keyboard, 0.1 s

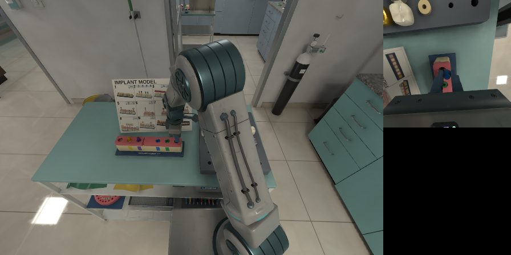R -67 614 478, 0 100 -1, -3 -1 -100, 16. Base. Camera 736, 0 75 66, 100 0 0

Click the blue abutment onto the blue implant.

> a22 f1 w4 x16
